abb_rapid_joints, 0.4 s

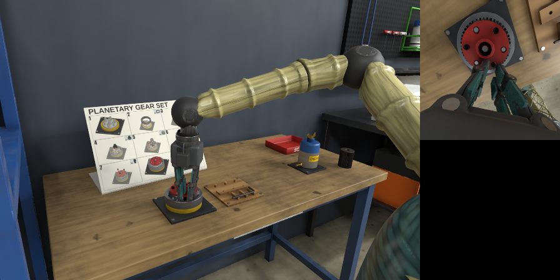R joints 126 26 61 104 -61 -73 -67, 697 -8 80, 1 0 -100, -74 -67 -1, 17. Torso joints 469. Base. Camera 66 376 473, 77 -56 -31, -58 -81 3
MoveAbsJ [125.8,25.6,60.9,103.8,-60.9,-72.5,-66.9], vmax, fine, tool0;
g_MoveTo 16.8;
Set_torso [469.1];
Set_base [0.0,0.0,0.0];

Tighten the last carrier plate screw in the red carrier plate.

MoveAbsJ [121.1,29.7,67.4,105.5,-65.7,-77.4,-112.3], vmax, fine, tool0;
g_MoveTo 23.7;
Set_base [0.1,0.0,0.0];
